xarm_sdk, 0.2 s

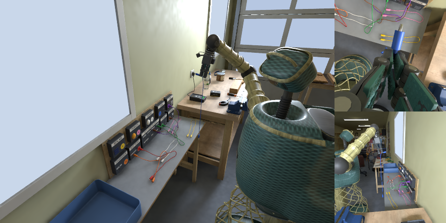R 461 -451 539, 21 -4 -98, -19 -98 0, 5. Base. Camera 325 843 942, 27 -84 -48, -96 -29 -2
arm.set_servo_cartesian([461.4, -450.7, 539.3, -180.0, -12.2, -11.2])
arm.set_gripper_position(38)
base.move(0.0, 0.0, 0.0)

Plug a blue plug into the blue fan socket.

arm.set_servo_cartesian([456.1, -445.5, 584.1, -179.7, -19.6, -11.3])
arm.set_gripper_position(0)
